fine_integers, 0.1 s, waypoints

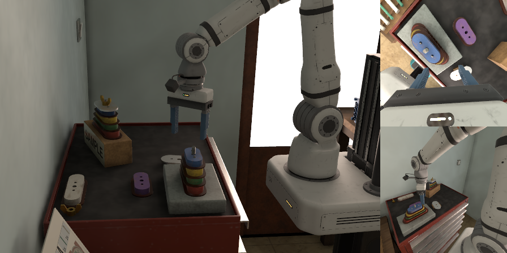R 450 51 1110, 1 1 -100, 79 -62 0, 74. Base. Camera 691 1250 1568, -19 -92 -34, -98 19 3
44997,5133,110962,-28235,-13730,-164,7440,0,0,0

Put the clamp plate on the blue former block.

45051,2941,110942,-29518,-10686,-124,7440,-48,0,0
